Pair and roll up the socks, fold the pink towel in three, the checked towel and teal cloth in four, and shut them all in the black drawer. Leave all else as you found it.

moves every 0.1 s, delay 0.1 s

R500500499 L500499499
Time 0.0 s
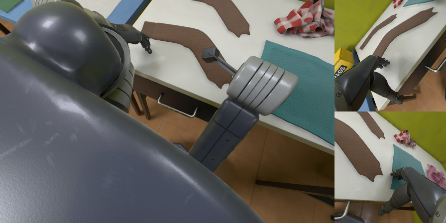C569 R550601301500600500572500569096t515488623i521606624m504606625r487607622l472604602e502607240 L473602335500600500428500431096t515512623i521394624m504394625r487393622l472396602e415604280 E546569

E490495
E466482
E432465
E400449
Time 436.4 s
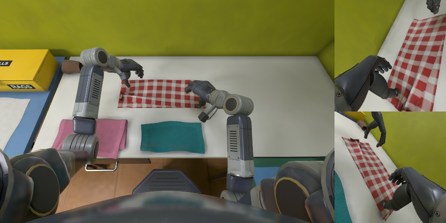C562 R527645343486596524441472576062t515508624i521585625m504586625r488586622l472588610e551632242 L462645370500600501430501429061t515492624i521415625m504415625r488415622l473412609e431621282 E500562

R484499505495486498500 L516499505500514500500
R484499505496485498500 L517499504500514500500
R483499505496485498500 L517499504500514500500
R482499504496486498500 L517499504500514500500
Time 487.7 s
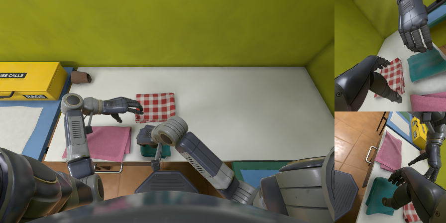C562 R486659294511599498407511536050t515514625i521579625m504579625r487580621l472582610e561632242 L457659328530595508411531467096t515510624i521396625m504396625r487395622l473399604e439632248 E500562

R530494507502516507500e544490495 L498495508499484506500
R530496508502516506500 L498496508498484506500
R530498508502516505500 L499497509498484505500
R530499508503516504500 L499499509499485504500
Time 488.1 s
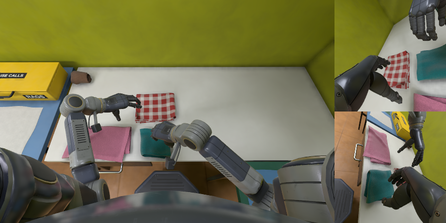C562 R498657298501600500418501557050t515514625i521579625m504579625r487580621l472582610e580627239 L455657333519598512420522445096t515510624i521396625m504396625r487395622l473400605e443632245 E500562

R531500509503516503500 L499499509499485502500
R531500511503517502500 L499499509498485501500
R531500512503517502500 L498500510499486501500
R531500513503517501500 L498500511499486501500
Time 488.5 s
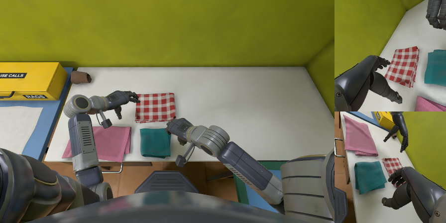C562 R512657303497600505435495576050t515514625i521579625m504579625r487580621l472582610e590620232 L454657337513598513434519428096t515510624i521396625m504396625r487395622l473400605e446632243 E500562

R532500514503517501500e510489483 L499499511499485501500
R532500516504517501500e507491484 L499499511499485501500
R533500517504517502500 L498500511499486501500
R533500517503517502500 L498500511499486501500
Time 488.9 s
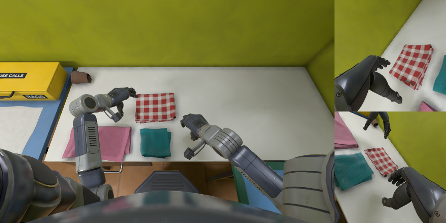C562 R526657310497599510457489590050t515514625i521579625m504579625r487580621l472582610e592616224 L454657343509599513451516414096t515510624i521396625m504396625r487395622l473400605e446632243 E500562

R533500518503517501500 L499499511499485501500
R533500519503517501500 L499499511498485502500
R530499518503515501500 L499499511499487501500
R526499516503513501500 L500499510500489501500
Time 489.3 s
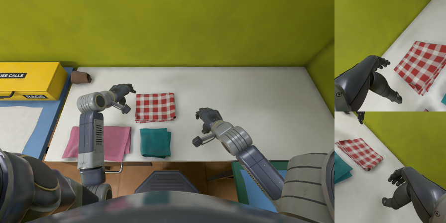C562 R540657318497599515481485597050t515514625i521579625m504579625r487580621l472582610e588617219 L453657348505599512470513405096t515510624i521396625m504396625r487395622l473400605e444632244 E500562

R519500512502510501500e494503499 L500499507500492501500
R512500507501506500500 L500500504499494500500
R506499503501503500500
hold
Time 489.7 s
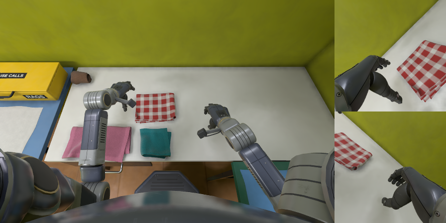C562 R547657322498598517492482598050t515514625i521579625m504579625r487580621l472582610e586618218 L453657350503599512479512403096t515510624i521396625m504396625r487395622l473400605e442632246 E500562

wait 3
R499500499
L499500499
hold
hold
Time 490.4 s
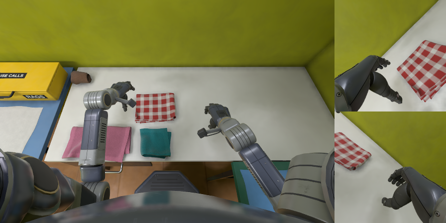C562 R547657322498598518492482598050t515514625i521579625m504579625r487580621l472582610e586618218 L453657350503599512479512403096t515510624i521396625m504396625r487395622l473400605e442632246 E500562

L499499499
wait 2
B500503500
B500510500
B500521500
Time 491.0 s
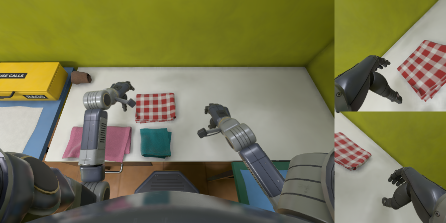C562 R546657322498598518492482598050t515514625i521579625m504579625r487580621l472582610e585618218 L452657350503599512479512403096t515510624i521396625m504396625r487395622l473400605e441632246 E500562

B499532499
B499541499
B499549499
B500556500
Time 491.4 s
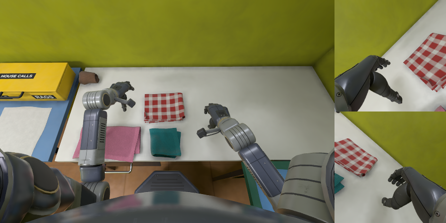C562 R546657323498598518492482598050t515514625i521579625m504579625r487580621l472582610e588618218 L452657350503599512479512403096t515510624i521396625m504396625r487395622l473400605e444632246 E500562

B500561499
B499564499
B499565499
B499565499
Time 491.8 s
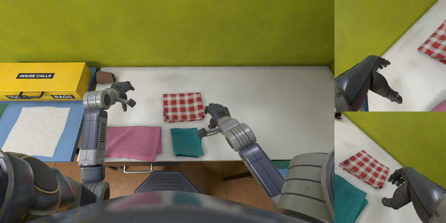C562 R546657322498598518492482598050t515514625i521579625m504579625r487580621l472582610e586618218 L453657350503599512479512403096t515510624i521396625m504396625r487395622l473400605e442632246 E500562

B499562499
B499557499
B500551500
B500543500
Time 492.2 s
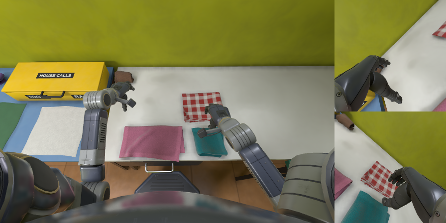C562 R547657323499598518492482598050t515514625i521579625m504579625r487580621l472582610e587618218 L453657350503599512479512403096t515510624i521396625m504396625r487395622l473400605e443632246 E500562

B499534500
B499524499
B500513499
hold
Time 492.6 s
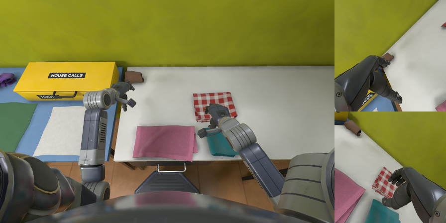C562 R547657322499598518492482598050t515514625i521579625m504579625r487580621l472582610e588618218 L454657350503599512479512403096t515510624i521396625m504396625r487395622l473400605e444632246 E500562

hold
hold
hold
hold
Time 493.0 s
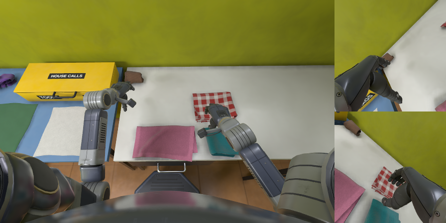C562 R546657322498598518492482598050t515514625i521579625m504579625r487580621l472582610e585618218 L452657350503599512479512403096t515510624i521396625m504396625r487395622l473400605e442632246 E500562

L498500499
R500504499e500505500 L500504499e500504500
R501512499e500513500 L501512499e500512500
R501520499e500519500 L501519499e500519500
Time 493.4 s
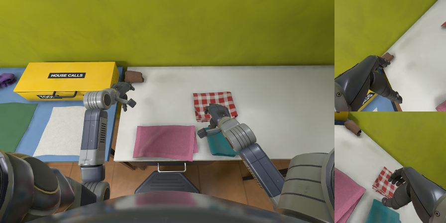C562 R547657323498598518492482598050t515514625i521579625m504579625r487580621l472582610e586618218 L453658350503599512479512403096t515510624i521396625m504396625r487395622l473400605e443632246 E500562

R500523499e500521500 L500523499e500521500
R499523499e500521500 L499523499e500521499
R499519499e500521501 L499519499e500521500
R500512499e500518501 L499512499e499518502
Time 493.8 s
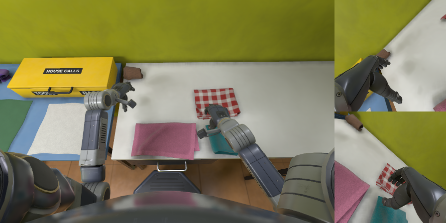C562 R547658322498598518492482598050t515514625i521579625m504579625r487580621l472582610e586617218 L453658350503599512479512403096t515510624i521396625m504396625r487395622l473400605e443631245 E500562

hold
hold
hold
hold
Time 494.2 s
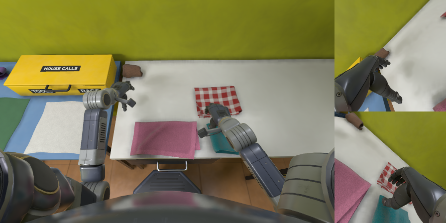C562 R547657322498598518492482598050t515514625i521579625m504579625r487580621l472582610e586618218 L453657350503599512479512403096t515510624i521396625m504396625r487395622l473400605e442632246 E500562

hold
L500497508t500502499i500498499m500498500r500498500l499495498
L500494518500499500500
L499493531500498500500
L498492540500498500500
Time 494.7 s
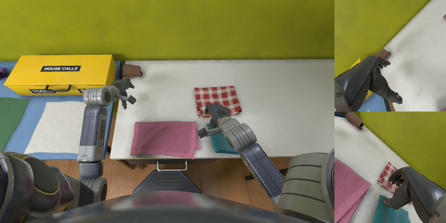C562 R547657323498598518492482598050t515514625i521579625m504579625r487580621l472582610e586618218 L453656356503599511480512403096t515512623i521398625m504394625r487393622l472396602e436631254 E500562

L498492544501498500500
L498494544501497500500
L499496544
L499498544501498500500
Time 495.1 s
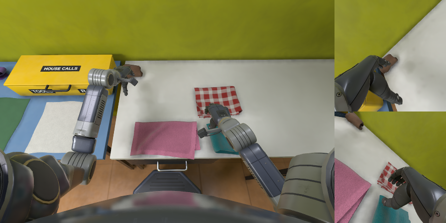C562 R547657322498598518492482598050t515514625i521579625m504579625r487580621l472582610e586618218 L452653376502599512484512402096t515512623i521398625m504394625r487393622l472396602e427624274 E500562

L498501543501497500500
L498504542e497476538
L498506539501498500500
L498508533501498500500
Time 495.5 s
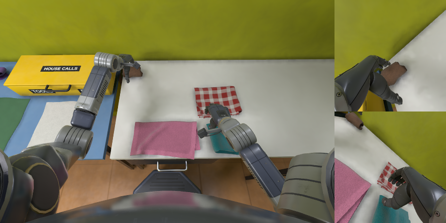C562 R547657322498598518492482598050t515514625i521579625m504579625r487580621l472582610e586618218 L451654395502599512486512402096t515512623i521398625m504394625r487393622l472396602e426614290 E500562

L499507523
L499504515
L500502506
L500501501
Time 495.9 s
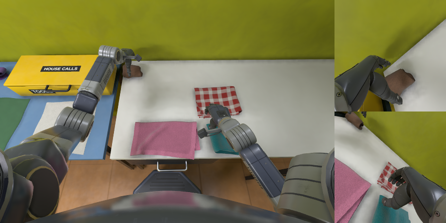C562 R547657322498598518492482598050t515514625i521579625m504579625r487580621l472582610e586618217 L451657405502599512488512401096t515512623i521398625m504394625r487393622l472396602e429609297 E500562

L500501499500499500500
hold
hold
hold
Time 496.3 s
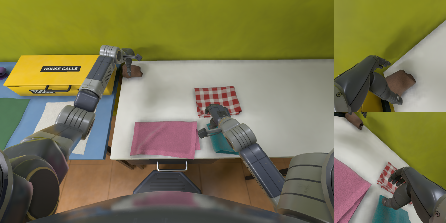C562 R547657322498598518492482598050t515514625i521579625m504579625r487580621l472582610e586618218 L451657405502599512489512401096t515512623i521398625m504394625r487393622l472396602e429609297 E500562

L499499498
hold
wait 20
L501502501500501500500
L501506502499502500500
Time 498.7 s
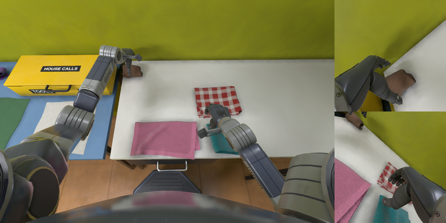C562 R547657322498598518492482598050t515514625i521579625m504579625r487580621l472582610e586618218 L451658405502599512488512401096t515512623i521398625m504394625r487393622l472396602e429609297 E500562

L501510503498502500500
L501514503498502501500
L502516501
L501516499499501500500
